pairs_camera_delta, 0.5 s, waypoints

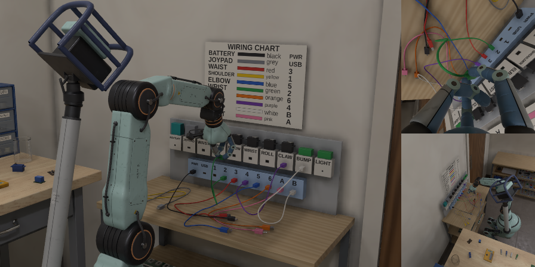R 73 82 1689, 18 78 59, 41 -61 68, 19, tips 0 28 101, 12 2 142, -11 2 142. Base. Camera 652, 1 -98 -22

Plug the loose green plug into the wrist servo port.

position x=+15 y=-10 z=-4 rotation rx=-1.5 ry=+5.3 rz=+1.4 grip=-15 thumb thumb_x=+0 thumb_y=+0 thumb_z=+0 index index_x=-18 index_y=-1 index_z=-9 middle middle_x=+17 middle_y=-3 middle_z=-10
